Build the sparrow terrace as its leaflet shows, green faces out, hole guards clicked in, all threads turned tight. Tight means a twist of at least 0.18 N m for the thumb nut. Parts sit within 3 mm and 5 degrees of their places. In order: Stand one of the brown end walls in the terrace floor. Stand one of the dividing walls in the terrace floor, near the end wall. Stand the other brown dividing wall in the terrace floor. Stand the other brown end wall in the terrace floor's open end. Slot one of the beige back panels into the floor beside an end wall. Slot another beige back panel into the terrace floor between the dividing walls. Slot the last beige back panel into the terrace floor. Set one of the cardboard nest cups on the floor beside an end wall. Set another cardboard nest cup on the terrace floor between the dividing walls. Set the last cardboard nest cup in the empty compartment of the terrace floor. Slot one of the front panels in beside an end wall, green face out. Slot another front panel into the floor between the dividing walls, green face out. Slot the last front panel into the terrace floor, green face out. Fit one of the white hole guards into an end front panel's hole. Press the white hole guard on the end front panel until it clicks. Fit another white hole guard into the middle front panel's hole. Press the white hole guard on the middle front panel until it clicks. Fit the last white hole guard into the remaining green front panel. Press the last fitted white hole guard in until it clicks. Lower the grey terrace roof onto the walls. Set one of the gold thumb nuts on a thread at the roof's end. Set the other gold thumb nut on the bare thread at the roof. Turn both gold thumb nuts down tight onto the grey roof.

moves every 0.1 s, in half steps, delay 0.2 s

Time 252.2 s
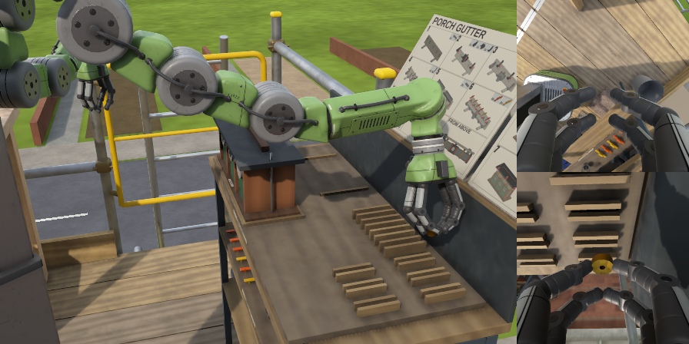C526 R585641471510591460597500524019t518482646i518517646m482507642r482493642e503579477 L372628639500600500557500582015t518515646i518484646m482484646r482515647e365585564

hold
hold
R470486526500484500500
R444476557500468500500
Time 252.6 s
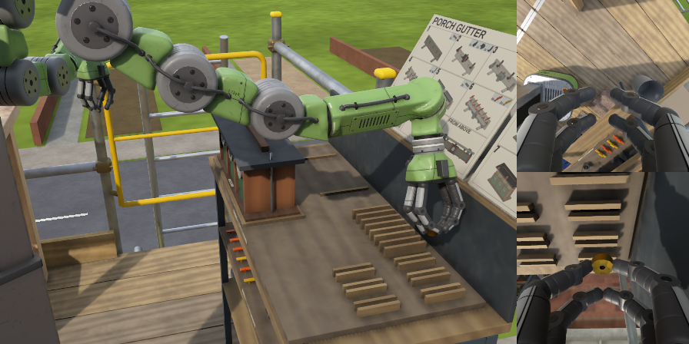C526 R585641471510591460597500524019t518482646i518517646m482507642r482493642e503579477 L372628639500600500557500582015t518515646i518484646m482484646r482515647e365584564

R418470577500454500500t501510496i499486495m500497499r500503499
R406462586500444500500t501512495i499483493m500494497r500506497
R396460589500440500500t500514494i499480492m500491496r500509496
R395460586499440502500t500516493i499477490m500489494r500511494
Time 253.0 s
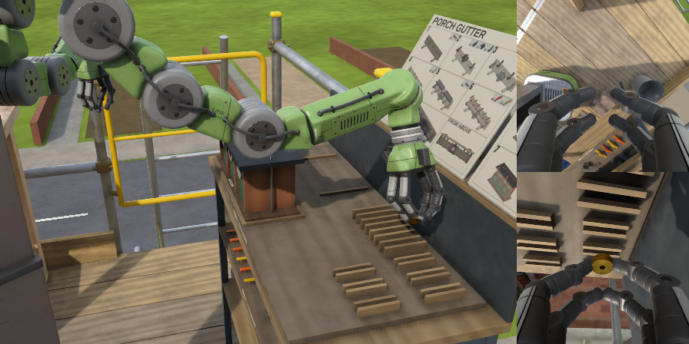C526 R574636483520591465588500548019t519482646i518517646m482507642r482493642e486595480 L372628639500600500557500582015t518515646i518484646m482484646r482515647e365584564

R396460583499440502500t500518492i499474488m500487493r500514493
R397460581499438502500t500520490i499471486m500484491r500516491
R393460581499438502500i499472486
R394460579499440502500t500522490i499470485m500482491r500518491
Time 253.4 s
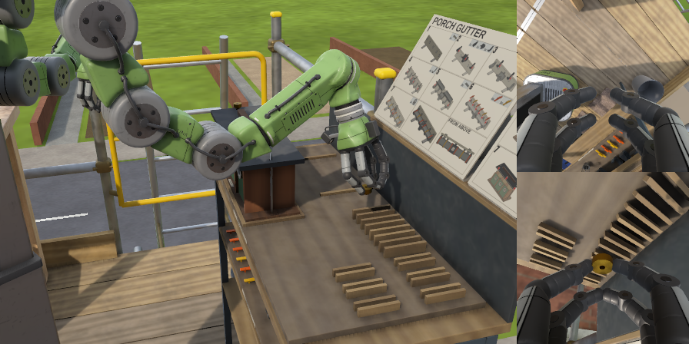C526 R555629499532591475563499578018t519483646i518517645m482505641r482494641e472602481 L372628639500600500557500582015t518515646i518484646m482484646r482515647e365584564

R392460578499438502500i499469485
R392462578499438502500
R391468576502440501500
R395476571502444501500
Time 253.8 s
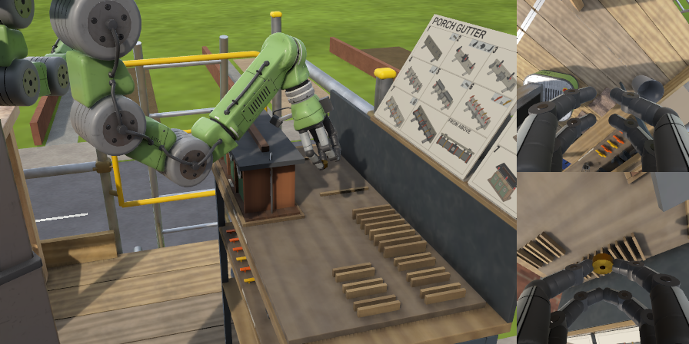C526 R534620516540591491523500597018t519483645i518517645m482505642r482495642e457604480 L372628639500600500557500582015t518515646i518484646m482484646r482515647e365584564

R412488555499456502500
R434496540499470502500
R463500521501484503500
R486500507502494501500t500516494i500477490m500490495r500510495
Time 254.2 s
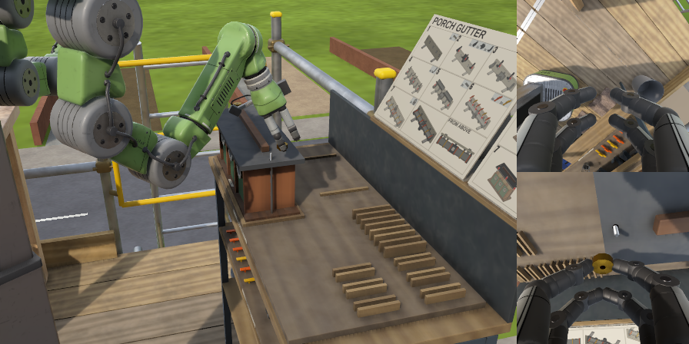C526 R513616531541591507484500599018t519483645i518517646m482505642r482495642e448604478 L372628639500600500557500582015t518515646i518484646m482484646r482515647e365584564

Rt500509497i500486495m500498499r500502499
hold
Rt500511496m500498499
R496498500
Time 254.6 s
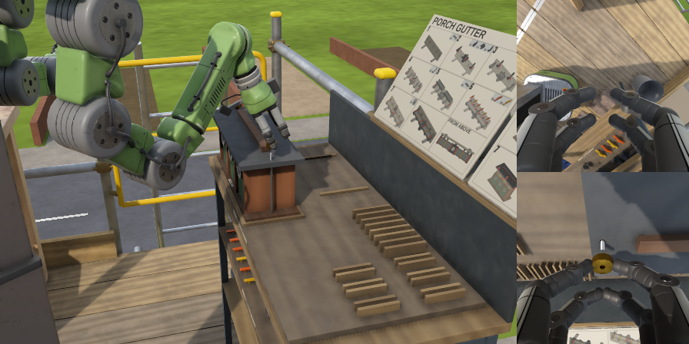C526 R509616533540591510477499597018t519483646i518517646m482505642r482494642e446605477 L372628639500600500557500582015t518515646i518484646m482484646r482515647e365584564

R496502500498500499500
R493510501496498498500
R491514501497498497500
R493512501
R496510500
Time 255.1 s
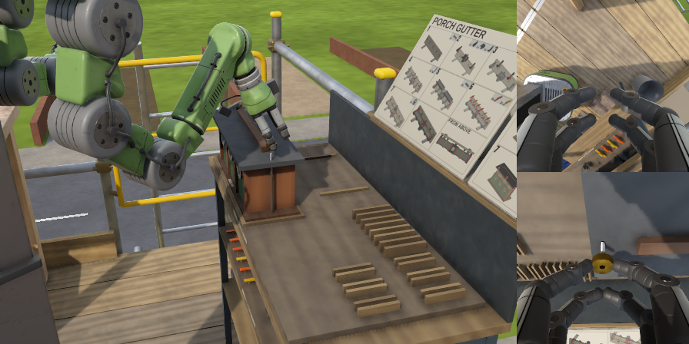C526 R508617534540591509476501597019t519482646i518517646m482506642r482493643e446605477 L372628639500600500557500582015t518515646i518484646m482484646r482515647e365584564

R498508499
R496506498
R496502500
hold
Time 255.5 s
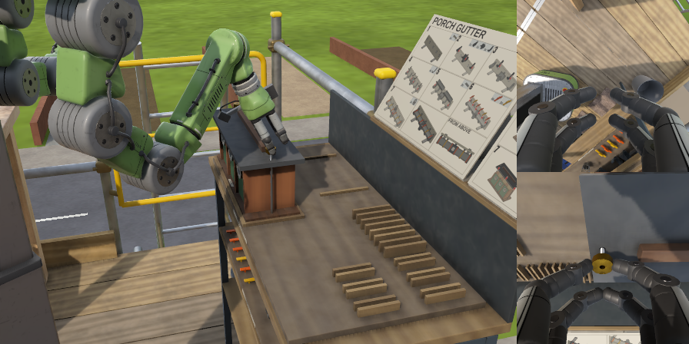C526 R508620534541591509476501597019t519482646i518517646m482506642r482493643e445607476 L372628639500600500557500582015t518515646i518484646m482484646r482515647e365584564

hold
hold
R496506498 L523498503497478501500t500499500i500503499m500503499r500497499
R496512498t500508497i500489496m500498499r500502499 L552496506493456501500t500495498i500508497m500508497r500491497
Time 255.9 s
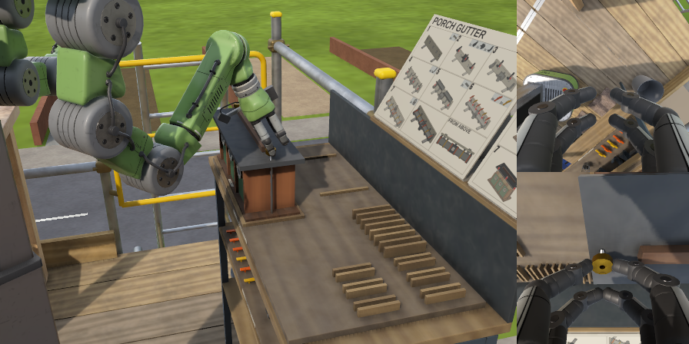C526 R508620534541591509476501597019t519482646i518517646m482506642r482493643e445607476 L372628639500600500557500582015t518515646i518484646m482484646r482515647e365584564

R497510501t500503499i500496499m500499500r500501500 L575494507493438501500t500499500i500503499m500503499r500497499
Rt500499500i500501500m500501500r500499500 L587492504495426502500t500501501i500498501m500498501r500502501e536492528
Rt500499500r500499500 L591490499497420503500e538486522
R494494498500498500500m500507504r500494504 L591490494497420501500e540486519
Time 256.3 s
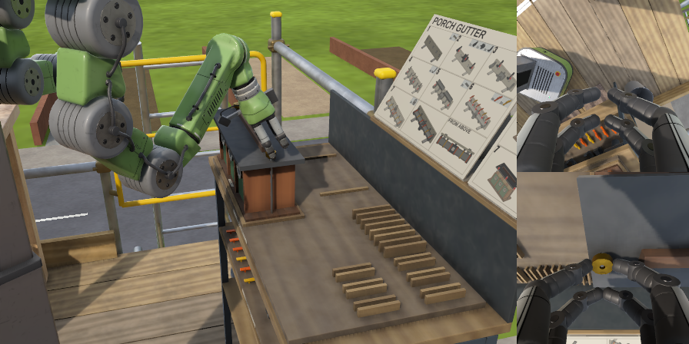C526 R508622534541591509476501597020t519482646i518518646m482507643r482493643e444608476 L385627640499600496525504597008t518513645i518489645m482489645r482510645e369584569

R494474498498490499500t500510497i500488496m500495499r500505499e503500503 L590490492497420501500e540484519
R496454498494478500500t500518493i500476490m500483493r500517492e509498510 L589490494498420504500e544486520
R497454501486456498500t500522490i500469485m500474485r500527485e514494514 L589488494498420504500e545486521
R498466504479436498500t500514494i500479490m500480489r500520489e512494512 L592488493499420502500e546490519
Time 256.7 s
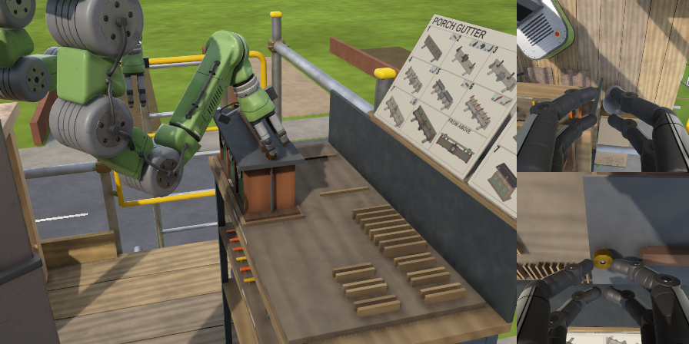C526 R508619533541591510471502596012t519486645i518514644m482508644r482492644e444608476 L405625639500600493467506594014t518515647i518485646m482485646r482514647e377581572

R498478504477426497500t500492505i500511506m500510504r500490504 L591488490499420502500e549490518
R497486501476424496500t500492504r500490504e507490503 L589486489500420504500e551494519
R494492500476424496500e507496505 L587484488500420504500e552492520
R494496500476424496500 L587486488501420503500e553490518
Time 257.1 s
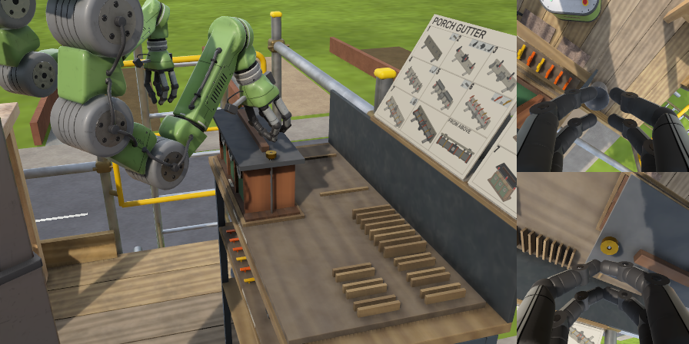C526 R508612534537592515431516571000t519490645i518506643m482507644r482492644e447605478 L425623638500600493420505560014t518515647i518485646m482485646r482514647e387578576

R495496502481438499500m500502500e506488502 L571486491500434500500e544490514
R496498500490468498500 L533494494500466500500
R496500500 L503500497
R496498500500500500500
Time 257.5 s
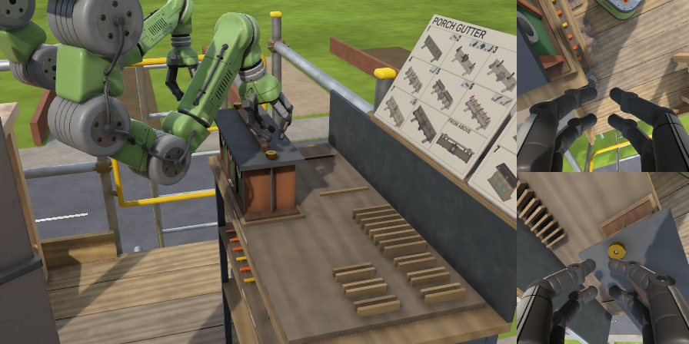C526 R507612534530594518407525528014t519485646i518514646m482515647r482485647e448602478 L442620636501600493401502514014t518515647i518485646m482485646r482514647e397576579

L494498500501500498500
hold
L496500498
hold
